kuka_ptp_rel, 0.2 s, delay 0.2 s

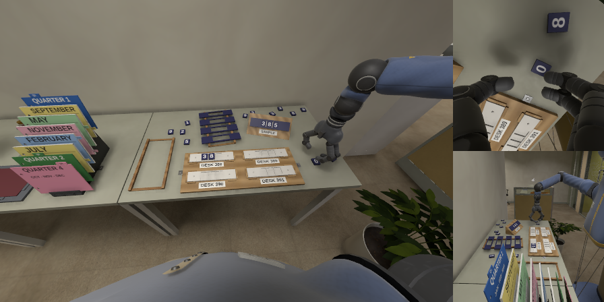R joints 121 64 -128 124 -74 5 -60, 593 -413 51, 0 1 -100, -89 -46 0, 47, tips 0 -36 159, 15 34 160, -15 34 160. Torso joints 575. Base. Head 1 50. Camera 132 -7 607, 65 1 -76, 1 -100 -1

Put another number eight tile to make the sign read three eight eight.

PTP_REL {A1 -0.08, A2 2.75, A3 -0.66, A4 -2.30, A5 -0.54, A6 -0.95, A7 -6.43}
